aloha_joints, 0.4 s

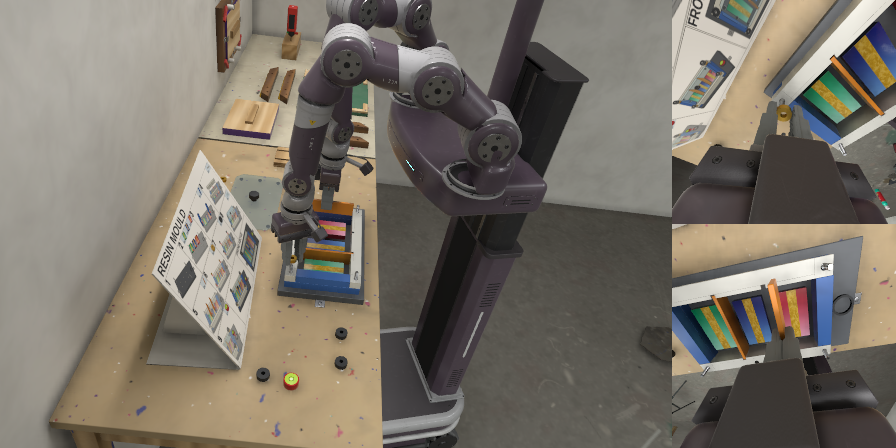R joints -29 38 30 118 7 -6 36, 296 -64 130, 1 -1 -100, -25 -97 1, 5. L joints -14 53 15 104 0 7 -61, 409 105 107, 1 0 -100, -97 -26 0, 21. Torso joints 872. Base. Camera 582 977 922, -23 -75 -62, -97 21 11
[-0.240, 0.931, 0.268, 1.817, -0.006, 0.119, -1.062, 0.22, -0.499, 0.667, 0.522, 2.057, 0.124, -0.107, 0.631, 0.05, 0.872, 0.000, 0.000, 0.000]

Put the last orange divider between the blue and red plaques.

[-0.239, 0.931, 0.268, 1.816, -0.003, 0.119, -1.067, 0.00, -0.582, 0.772, 0.543, 1.948, 0.030, -0.126, 0.808, 0.00, 0.872, 0.000, 0.000, 0.000]
